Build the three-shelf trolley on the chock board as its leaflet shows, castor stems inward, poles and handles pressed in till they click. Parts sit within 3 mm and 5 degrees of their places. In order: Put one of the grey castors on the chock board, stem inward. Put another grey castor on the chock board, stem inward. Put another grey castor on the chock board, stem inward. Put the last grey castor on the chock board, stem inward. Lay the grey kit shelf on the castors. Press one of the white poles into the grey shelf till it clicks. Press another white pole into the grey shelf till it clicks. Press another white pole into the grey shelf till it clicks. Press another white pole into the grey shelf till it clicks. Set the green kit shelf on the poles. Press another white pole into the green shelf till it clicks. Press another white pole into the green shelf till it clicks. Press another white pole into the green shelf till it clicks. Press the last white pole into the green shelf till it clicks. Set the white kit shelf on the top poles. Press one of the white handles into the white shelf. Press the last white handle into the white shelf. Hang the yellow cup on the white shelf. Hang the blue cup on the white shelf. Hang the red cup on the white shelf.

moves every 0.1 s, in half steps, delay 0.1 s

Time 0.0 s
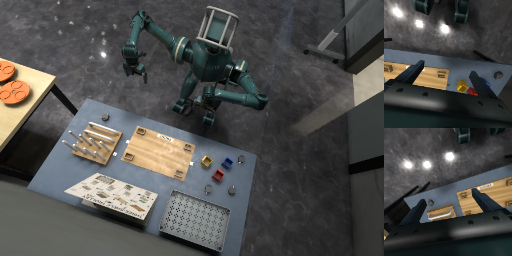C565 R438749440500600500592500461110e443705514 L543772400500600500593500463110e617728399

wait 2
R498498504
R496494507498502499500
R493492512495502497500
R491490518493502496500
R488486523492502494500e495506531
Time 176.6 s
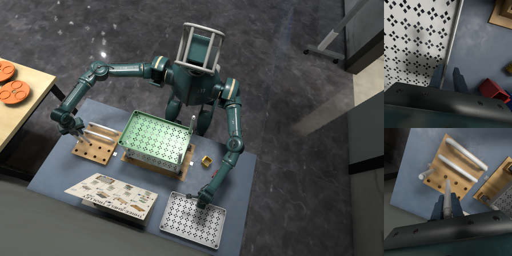C565 R367770356500600500589500546016e397715426 L545815272500600500529500596026e580738334

R574406480500498500500e514458496
R579410479
R582414478
R582416478
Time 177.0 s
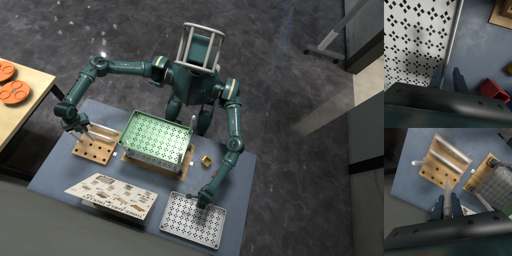C565 R384750352500600500589500546016e400707424 L545815272500600500529500596026e580738334

R584416479
R586418478e533454472
R587420476e539452469
R588422475501500498500e543456466
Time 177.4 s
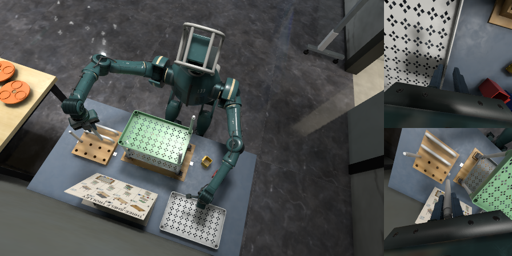C565 R402732347500600500589500546016e407697418 L545815272500600500529500596026e580738334

R588426475e545458463
R585436477e545464467
R576448481e540472472
R555472486499500497500e528484481
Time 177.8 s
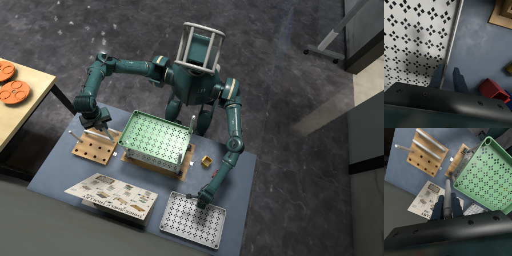C565 R421717342500600500589500546016e416689411 L545815272500600500529500596026e580738334

R535494489e515492490
R517514493
R505524498
R500518500
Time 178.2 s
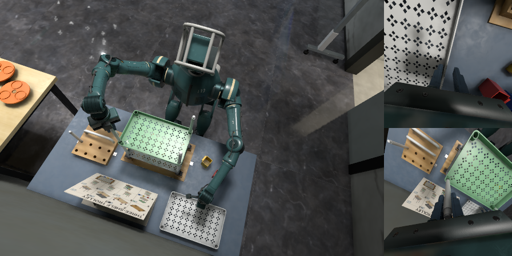C565 R428716340501600500589499546016e417689410 L545815272500600500529500596026e580738334

hold
R500500500
hold
hold
hold
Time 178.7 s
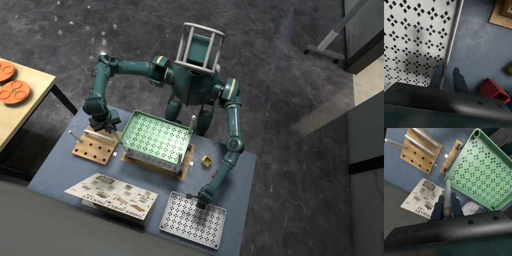C565 R427718340501600500589499546016e417690410 L545815272500600500529500596026e580738334

hold
R500502500
R498506499501500503500
R499510497
R501512498
R500512500
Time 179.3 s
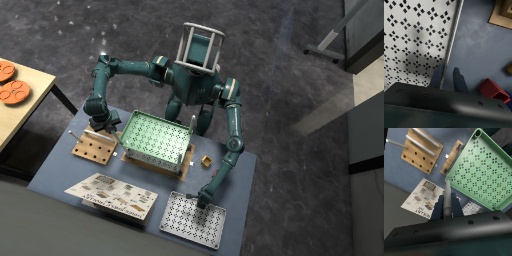C565 R427720340500600500589500546016e416690410 L545815272500600500529500596026e580738334

R498510499499500502500
R500510500
R500512500
R500512500
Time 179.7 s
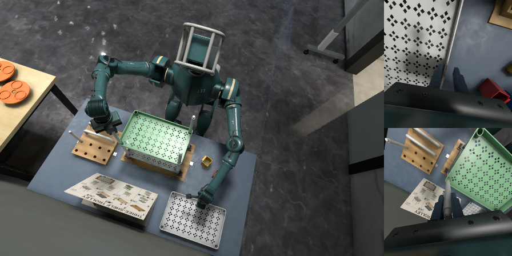C565 R427722340499600500589501546016e415691410 L545815272500600500529500596026e580738334

R498512499
R500510500
R500510500
R500510500
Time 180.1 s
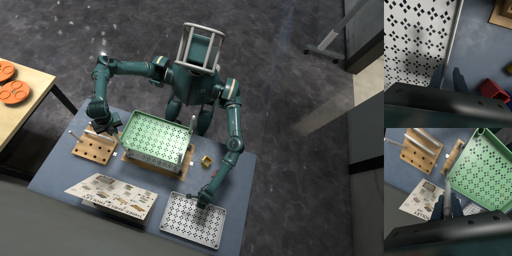C565 R427724340499600500589501546016e414692410 L545815272500600500529500596026e580738334

R498510499
R498512499
R500512500
R500512500
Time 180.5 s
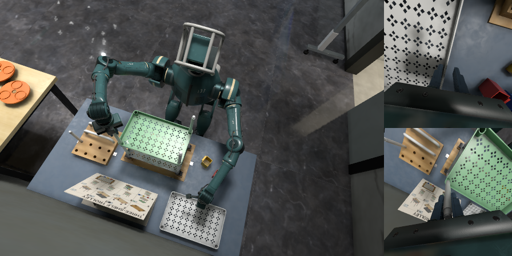C565 R427727340500600500589500546016e414693411 L545815272500600500529500596026e580738334

R500510500
R498510499
R498514499
R498518499
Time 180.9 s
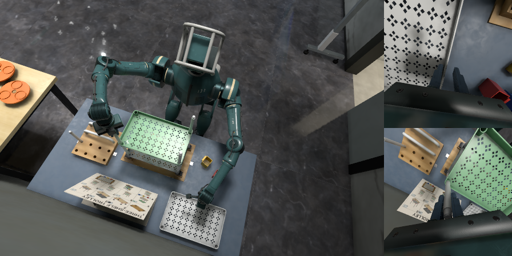C565 R427728340499600500589501546016e413694411 L545815272500600500529500596026e580738334

R498522499
R498526499
R499530497
R498502499
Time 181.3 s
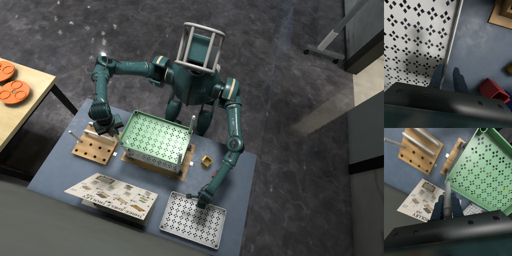C565 R427728340499600499589501546016e413694411 L545815272500600500529501596026e580738334

hold
R498502499
hold
hold
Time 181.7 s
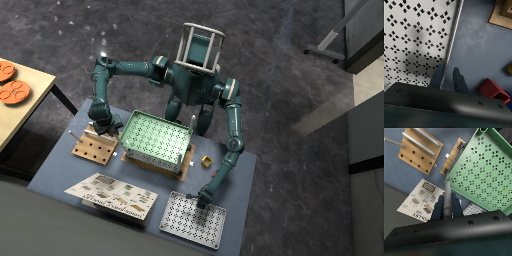C565 R427728340500600500589501546016e413694411 L545815272500600500529500596026e580738334

hold
R500502500500500500526
hold
hold
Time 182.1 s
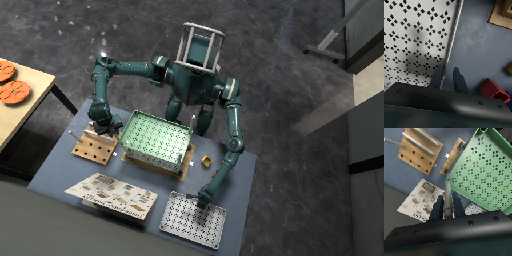C565 R427729340500600500589500546030e413694411 L545815272500600500529500596026e580738334

hold
hold
hold
R500496500
R500480500
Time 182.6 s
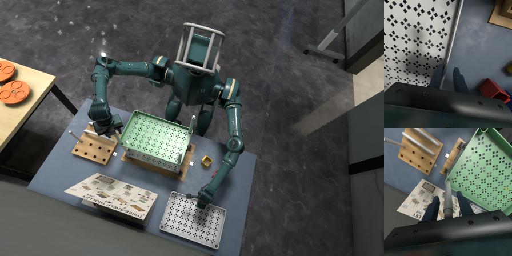C565 R427729340500600500589501546042e413694411 L545815272500600500529500596026e580738334

R500460500
R501438498
R499430502
R495444509500502500500e521476500
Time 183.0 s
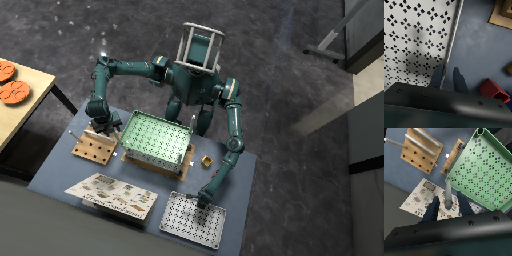C565 R427718340500600500589500546042e417690409 L545815272500600500529500596026e580738334

R485466519497506501500
R463492539493514501500
R441514555488520501500
R419534559487526500500e435534588
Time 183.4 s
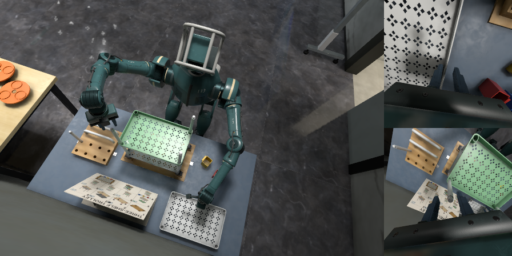C565 R422713346499600496592502540042e411690418 L545815272500600500529500596026e580738334

R406550554488530498500e439544585
R397562540488530498500e448552572
R394568525489528499500e459554555
R394572516492528498500e469552540
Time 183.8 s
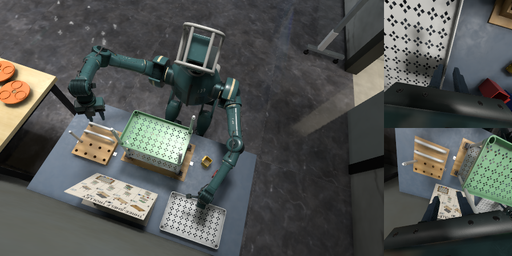C565 R401724356498599486598504519042e400701434 L545815272500600500529500596026e580738334

R394574512492526498500e476548532
R396576508492526498500e481542526
R397578506492526498500
R398580505494526499500
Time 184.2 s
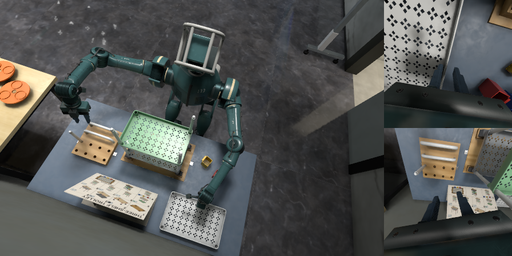C565 R378740358497598481600503499042e396711439 L545815272500600500529500596026e580738334

R400584505494524499500
R404586506494524499500
R410590507494522499500
R419598507496520500500
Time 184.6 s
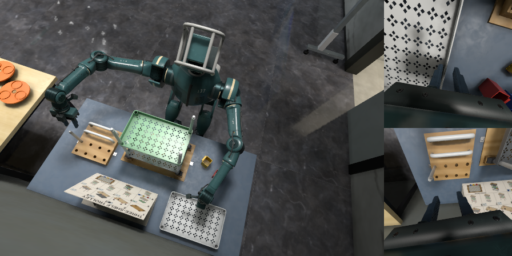C565 R357759360495597477598501480042e394718438 L545815272500600500529500596026e580738334

R435606506496518500500e496528486
R461604502e498524487
R483596498499504502500e497530489
R496586498e497532496
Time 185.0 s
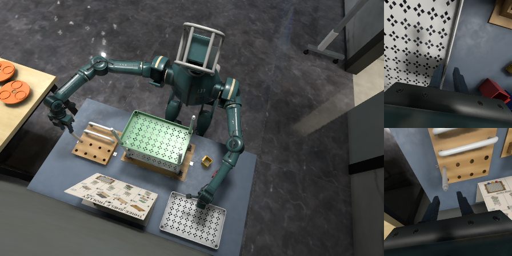C565 R345781361493597476596500471042e393724435 L545815272500600500529500596026e580738334

R500574500e496532498
R501556498e499524497
R501540498e500514496
R501520498e500504496
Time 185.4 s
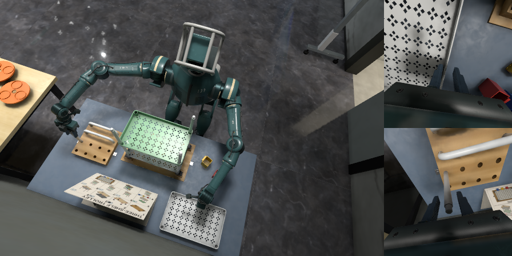C565 R345796361492597476596500470042e392730435 L545815272500600500529500596026e580738334

hold
hold
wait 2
R500500500500500500460
R500500500500500500460
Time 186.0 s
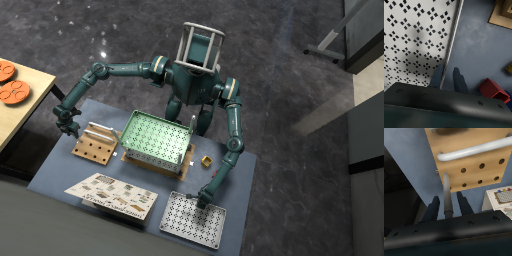C565 R345798361492597476596500471042e393730434 L545815272500600500529500596026e580738334

R500500500500500500460
hold
hold
hold
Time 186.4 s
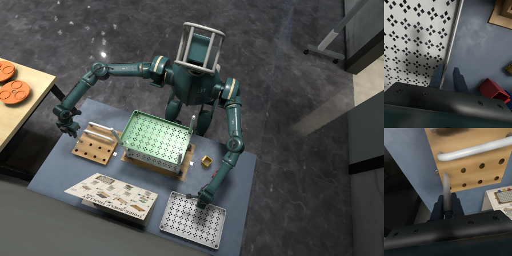C565 R345798361492597476596500471016e393730434 L545815272500600500529500596026e580738334

hold
hold
R500482500
R500464500
R502448501
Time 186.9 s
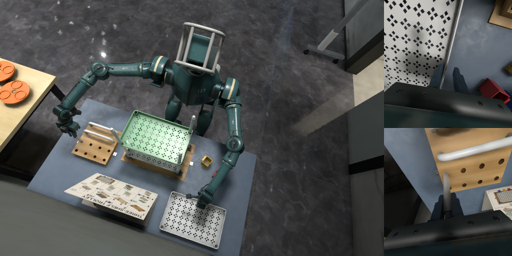C565 R345795361492597476596500470016e392729435 L545815272500600500529500596026e580738334

R504436500
R519420503500496500500
R538408509501492498500
R561406517501486498500
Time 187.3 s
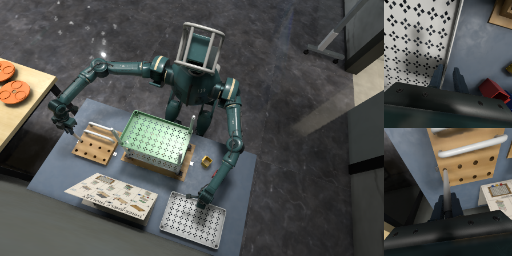C565 R348780362492597476596501472016e392725440 L545815272500600500529500596026e580738334

R580408520503482499500e501482548
R592414522503478499500
R599420523503476499500
R601424527503476499500
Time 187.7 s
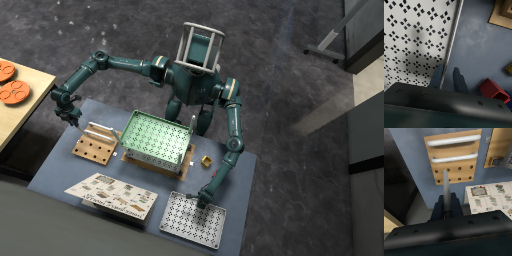C565 R365760366496597476599501486016e393723450 L545815272500600500529500596026e580738334

R604426526501476498500
R605428524501476498500
R607430525501474498500
R608430526501474498500
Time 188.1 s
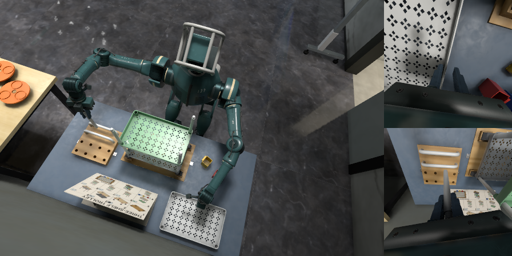C565 R387744371500597476600501503016e393722453 L545815272500600500529500596026e580738334

R608432526502474496500e505470498
R608432526501474498500
R610432527501474498500
R610436527501474498500
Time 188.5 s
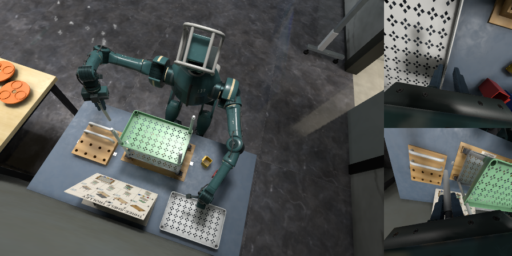C565 R410729377504597476598501522016e394715452 L545815272500600500529500596026e580738334

R611438525501474498500
R607444525499474497500
R599452523499476497500e517452484
R576472518499482497500
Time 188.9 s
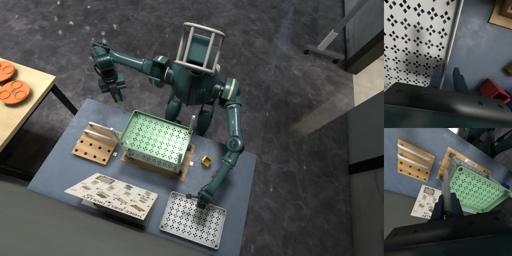C565 R433717383509597477592501539016e397706448 L545815272500600500529500596026e580738334

R552492512501486498500
R527512505
R511524501
R502518501
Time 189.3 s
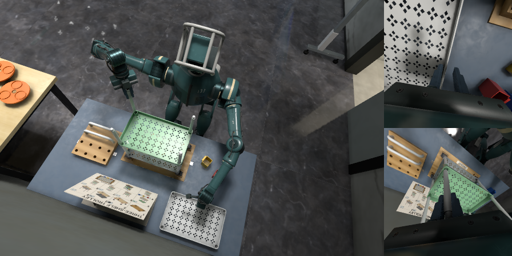C565 R443716385511597478589500547016e398704447 L545815272500600500529500596026e580738334

hold
R500500500
hold
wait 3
R500504500
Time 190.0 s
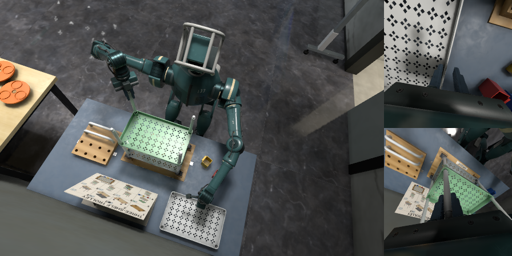C565 R443718385512597478589500546016e397705448 L545815272500600500529500596026e580738334

R501508498
R501510498
R501510498
R501510498
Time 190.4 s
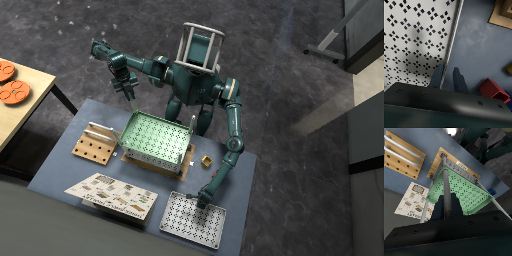C565 R443720385512597478589500546016e397706448 L545815272500600500529500596026e580738334

R501512498
R500512500
R500510500
R500512500
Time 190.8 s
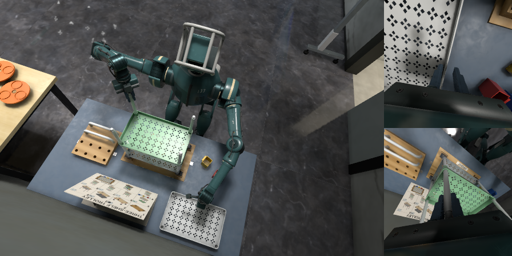C565 R443722384512597478589500546016e397707448 L545815272500600500529500596026e580738334

R500512500
R500510500
R500510500
R500512500
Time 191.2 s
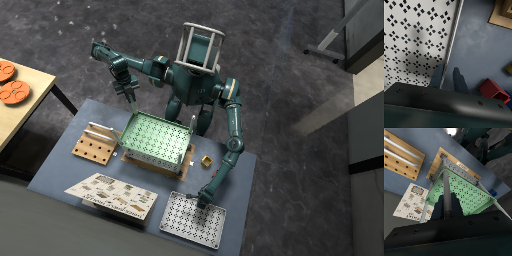C565 R443724385512597478589500546016e396708448 L545815272500600500529500596026e580738334

R500512500
R500510500
R500510500
R500510500
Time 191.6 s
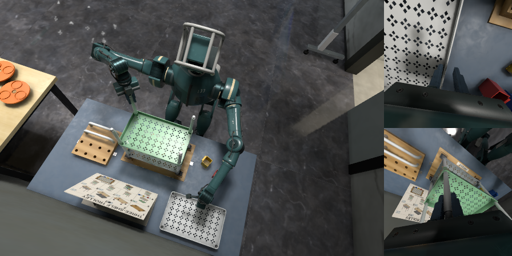C565 R443727385512597478589500547016e396710449 L545815272500600500529500596026e580738334

R500512500
R500512500
R501516498
R499520497
